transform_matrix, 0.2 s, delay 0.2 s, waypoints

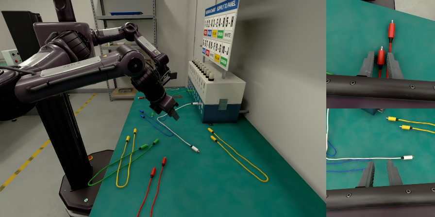R 402 -420 139, 54 18 -82, 31 -95 0, 24. L 431 78 19, -48 7 -87, 15 99 0, 25. Base. Camera 189 -916 449, 29 84 -46, 94 -34 -2
right matrix: 0.779 0.310 0.545 0.402 0.254 -0.951 0.178 -0.420 0.573 0.000 -0.820 0.139; gripper: 0.024
left matrix: -0.861 0.152 -0.485 0.431 0.135 0.988 0.072 0.078 0.490 -0.004 -0.872 0.019; gripper: 0.025
base: 0.000 0.000 0.000

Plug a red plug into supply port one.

left matrix: -0.866 0.144 -0.480 0.431 0.128 0.990 0.064 0.078 0.484 -0.006 -0.875 0.016; gripper: 0.000
